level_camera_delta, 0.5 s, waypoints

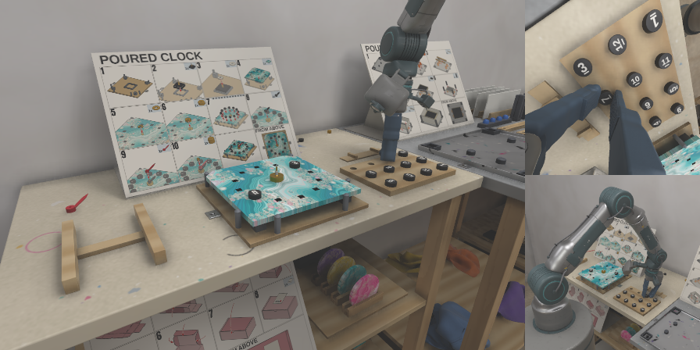R 294 268 730, -7 98 -19, -31 -21 -93, 20. Base. Camera 280, -1 39 92, 100 2 0

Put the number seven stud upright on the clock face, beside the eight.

R495476495500500500480 B500500500
